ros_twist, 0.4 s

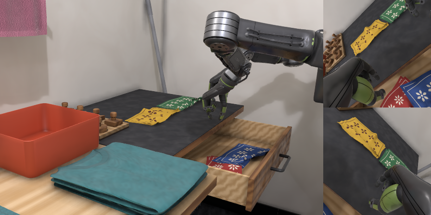R 518 -99 835, -9 0 -100, 97 21 -9, 16, tips 15 25 124, 15 68 125, 7 43 74, -10 40 66, -22 39 59. L 433 110 821, -10 -1 -99, -99 3 10, 13, tips 15 -27 124, 16 -66 126, 6 -44 74, -10 -41 66, -21 -39 60. Base. Camera -82 1258 1201, 53 -80 -27, -83 -56 2

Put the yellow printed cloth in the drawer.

right_twist: {linear: {x: 0.143, y: 0.076, z: -0.009}, angular: {x: 0.01, y: -0.10, z: 0.00}}
right_gripper: {position: 0.016}
right_thumb: {thumb_x: 0.000, thumb_y: 0.000, thumb_z: 0.000}
right_index: {index_x: 0.000, index_y: 0.000, index_z: 0.000}
right_middle: {middle_x: 0.000, middle_y: 0.000, middle_z: 0.000}
right_ring: {ring_x: 0.000, ring_y: 0.000, ring_z: 0.000}
right_little: {little_x: 0.000, little_y: 0.000, little_z: 0.000}
left_twist: {linear: {x: 0.185, y: 0.073, z: 0.019}, angular: {x: -0.01, y: -0.09, z: -0.06}}
left_gripper: {position: 0.013}
left_thumb: {thumb_x: 0.000, thumb_y: 0.000, thumb_z: 0.000}
left_index: {index_x: 0.000, index_y: 0.000, index_z: 0.000}
left_middle: {middle_x: 0.000, middle_y: 0.000, middle_z: 0.000}
left_ring: {ring_x: 0.000, ring_y: 0.000, ring_z: 0.000}
left_little: {little_x: 0.000, little_y: 0.000, little_z: 0.000}
cmd_vel: {linear: {x: 0.000, y: 0.000}, angular: {z: 0.000}}
